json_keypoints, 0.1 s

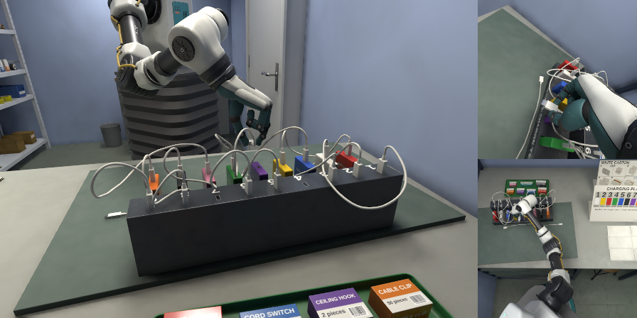R 570 -391 156, 0 0 -100, 80 60 -1, 3, tips 16 36 123, 16 62 124, 7 45 62, -10 43 56, -22 42 51. Base. Camera 836 -881 347, -48 79 -39, 86 51 -2
{"arm": {"points": [570.4, -390.6, 275.6, 560.6, -397.8, 155.7, 579.0, -384.2, 155.6], "thumb": [16.2, 35.5, 123.1], "index": [16.3, 61.7, 124.3], "middle": [6.8, 45.3, 62.4], "ring": [-9.8, 42.7, 56.2], "little": [-21.8, 41.8, 51.3]}, "base": [0.0, 0.0, 0.000]}

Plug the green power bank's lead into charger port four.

{"arm": {"points": [576.3, -398.6, 267.6, 568.4, -405.9, 147.7, 584.2, -393.5, 147.6], "thumb": [17.5, 45.5, 120.0], "index": [17.5, 51.8, 121.3], "middle": [6.8, 45.3, 62.3], "ring": [-9.9, 42.9, 56.0], "little": [-21.5, 41.9, 51.3]}}
